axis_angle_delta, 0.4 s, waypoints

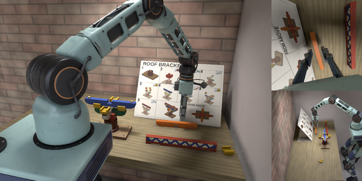R 550 -300 73, -1 1 -100, -100 -6 1, 39. Base. Camera -363 -284 524, 91 22 -35, 24 -97 0

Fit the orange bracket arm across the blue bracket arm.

position: 0.0 -0.2 -4.0; rotation: -0.73 -0.68 -0.05 0.3
base: 0.0 0.0 0.0
